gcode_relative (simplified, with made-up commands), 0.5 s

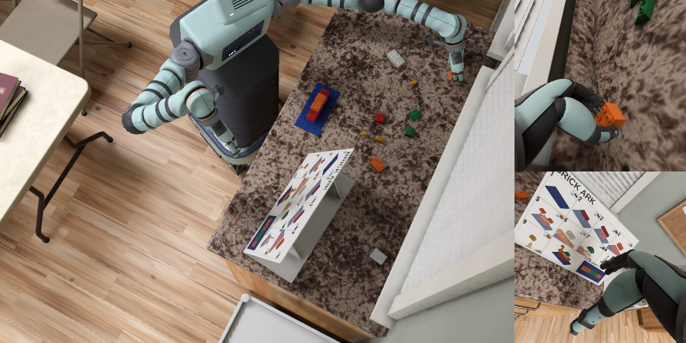R 476 -314 292, 0 0 -100, 100 0 0, 81, tips 13 -10 103, 18 89 104, 3 90 105. L 701 522 52, 13 24 -96, -87 49 0, 26, tips 13 -18 104, 18 -57 105, 4 -57 106. Base. Camera 1076 -580 1870, -28 17 -95, 62 78 -5

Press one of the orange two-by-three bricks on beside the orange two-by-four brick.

T1 G91 G1 X-0.3 Y0.5 Z0.2 A-0.1 B-0.1 C0.0 S80.6
T2 G91 G1 X-24.8 Y-38.2 Z4.5 A0.1 B0.1 C5.6 S11.7
